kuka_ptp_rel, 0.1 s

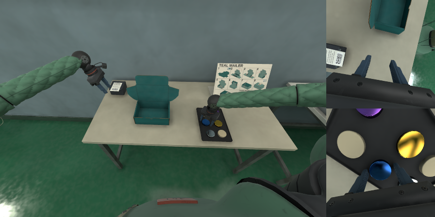R joints 78 69 -115 112 70 -58 99, 600 -438 799, 0 0 -100, -76 -65 0, 67. L joints 72 44 -76 90 94 -81 -62, 843 204 1023, -8 -33 -94, -97 25 0, 51. Torso joints 795. Base. Head -12 48. Camera 142 -19 1552, 65 -14 -75, -21 -98 0

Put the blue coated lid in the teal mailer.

R: GRIP(52.1)
L: PTP_REL {A1 0.00, A2 -0.03, A3 -0.01, A4 -0.06, A5 0.00, A6 -0.01, A7 -0.02}
